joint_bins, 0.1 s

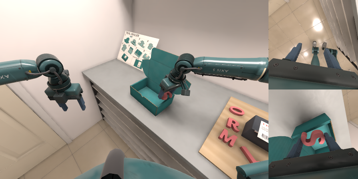R joints 99 55 -106 107 -95 69 34, 488 -242 969, 21 8 -97, -31 95 1, 66. L joints 101 48 -104 106 -84 83 -129, 447 209 991, -1 0 -100, -10 -100 0, 70. Torso joints 424. Base. Head -9 41. Camera 113 -13 1360, 74 -11 -66, -15 -99 0

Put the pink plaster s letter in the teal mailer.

124 111 132 106 133 126 113 133 128 128 128 128 128 128 128 161 128 128 128 128 128 128
